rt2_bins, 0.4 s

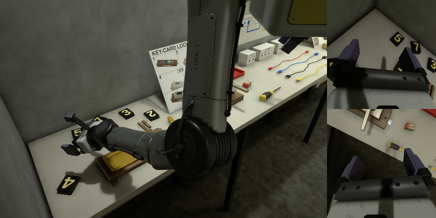R 540 -112 298, 11 46 -88, 98 -18 3, 94. L 89 630 112, 34 84 -43, 94 -31 14, 94. Base. Camera -438 256 604, 82 13 -55, 13 -99 -3

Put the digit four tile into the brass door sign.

0 128 128 128 128 128 128 0 62 128 102 104 157 170 0 128 128 128
